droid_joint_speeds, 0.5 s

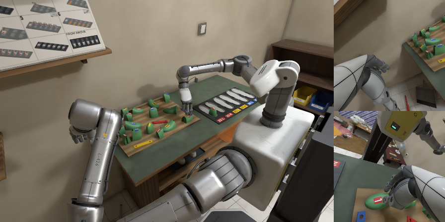R joints 84 60 -76 98 134 -85 -89, 560 -191 78, 0 -1 -100, -78 63 0, 8, tips 17 39 134, 25 65 135, 6 62 135, -11 44 71. L joints 28 79 9 129 78 -98 44, 521 430 249, 0 0 -100, -100 0 0, 104, tips 9 10 133, 25 -112 135, 7 -113 135, -11 -113 131. Torso joints 587. Base. Camera -76 597 761, 60 -58 -56, -70 -71 -3

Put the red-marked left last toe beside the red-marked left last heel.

[0.01, 0.01, 0.01, 0.00, 0.01, -0.01, 0.02, 0.92, -0.001, -0.009, 0.000, 0.000, 0.005, 0.000, 0.000, 0.009, 0.000, 0.000, 0.000, 0.000, 0.00, 0.00, 0.00, 0.00, 0.00, 0.00, 0.00, 0.00, 0.000, 0.000, 0.000, 0.000, 0.000, 0.000, 0.000, 0.000, 0.000, 0.000, 0.000, 0.000, 0.000, 0.000, 0.000, 0.000]
